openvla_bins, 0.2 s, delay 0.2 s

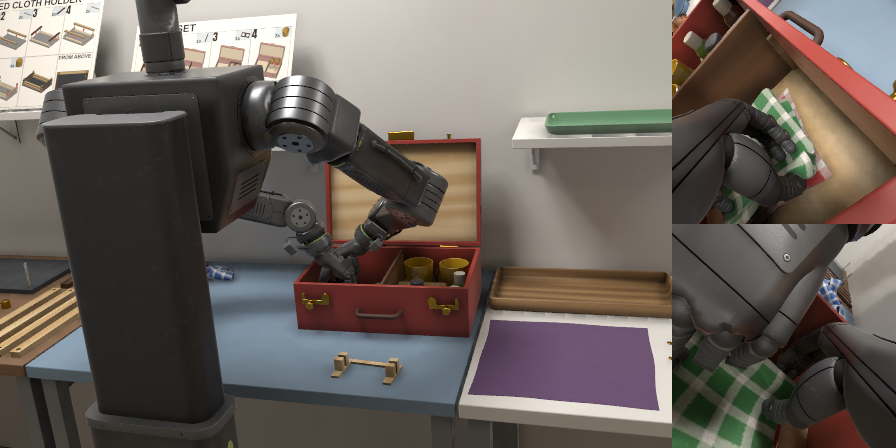R 15 140 1701, -2 95 32, -96 -10 26, 22, tips 13 22 104, 20 56 105, 5 57 105, -8 34 55, -18 33 50. L -1 167 1618, -8 94 34, -96 -17 24, 22, tips 13 -22 104, 20 -56 105, 5 -57 105, -8 -34 55, -18 -32 50. Base. Camera 1468, -8 -95 -29

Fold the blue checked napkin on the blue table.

129 125 126 128 128 128 70 128 128 128 128 128 128 128 128 128 128 128 128 128 128 128 128 125 127 128 128 128 69 128 128 128 128 128 128 128 128 128 128 128 128 128 128 128 128 128 128
